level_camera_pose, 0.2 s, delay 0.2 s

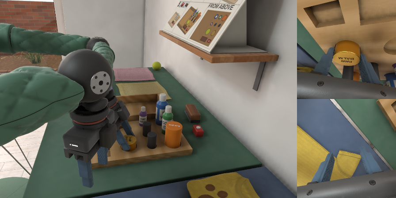R -98 329 325, 0 100 0, 27 0 96, 54. L -48 414 536, 46 88 -9, 19 0 98, 51. Base. Camera 460, 2 44 90, 100 -4 0
R475582331500600500527500596054 L488604384546588491519500598051 B500500500

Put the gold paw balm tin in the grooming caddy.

L488606384546588491519500598044
